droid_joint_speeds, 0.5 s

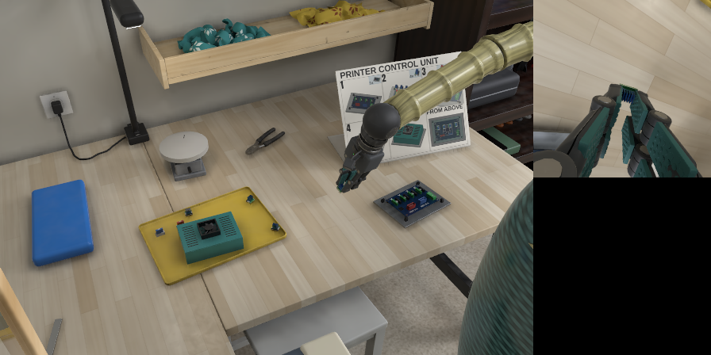R joints 114 54 60 129 76 66 1, 639 -191 101, 32 3 -95, 92 -24 30, 13. Torso joints 548. Camera 22 687 958, 57 -54 -62, -70 -71 -4

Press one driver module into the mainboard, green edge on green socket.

[0.12, 0.35, -0.13, 0.06, 0.45, 0.24, -0.45, 1.00, 0.000]
